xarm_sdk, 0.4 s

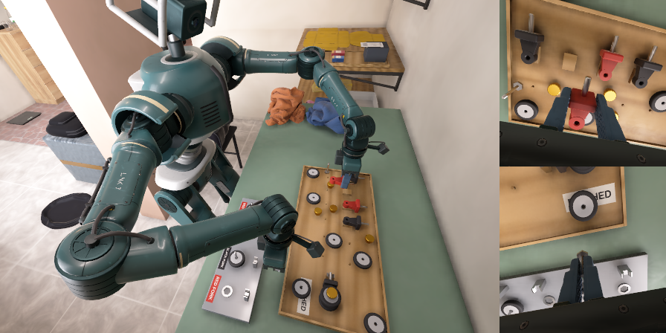R 388 -314 105, 0 0 -100, 9 -100 0, 5. L 534 23 104, 0 0 -100, 5 -100 0, 33. Base. Camera 451 -583 703, -28 67 -68, 94 32 -7
right.set_servo_cartesian([388.0, -313.7, 105.0, 179.8, 0.0, 5.0])
right.set_gripper_position(37)
left.set_servo_cartesian([533.5, 22.7, 104.4, 179.9, 0.1, 3.0])
left.set_gripper_position(254)
base.move(0.0, 0.0, 0.0)

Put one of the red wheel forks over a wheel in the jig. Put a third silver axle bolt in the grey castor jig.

right.set_servo_cartesian([301.7, -371.3, 98.9, 180.2, 0.1, 8.1])
right.set_gripper_position(1)
left.set_servo_cartesian([446.5, -28.6, 110.5, 179.9, 0.1, 3.5])
left.set_gripper_position(151)
